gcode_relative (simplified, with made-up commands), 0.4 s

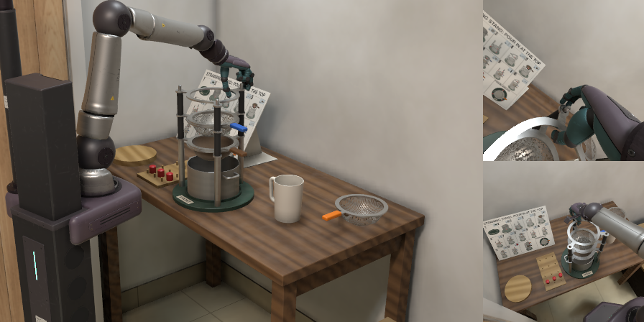R 626 -58 342, 16 -8 -98, 96 -24 17, 57, tips 14 11 124, 24 83 125, 6 83 125, -10 42 60, -22 39 54. Base. Camera -1103 -1334 937, 75 55 -36, 59 -81 1

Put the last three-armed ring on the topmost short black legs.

G91 G1 X-3.2 Y1.2 Z-0.9 A0.0 B0.0 C0.0 S56.7
M100 (middle) 1.0 -0.7 0.0
M100 (ring) 0.1 -2.6 3.3
M100 (little) -0.4 0.4 3.6
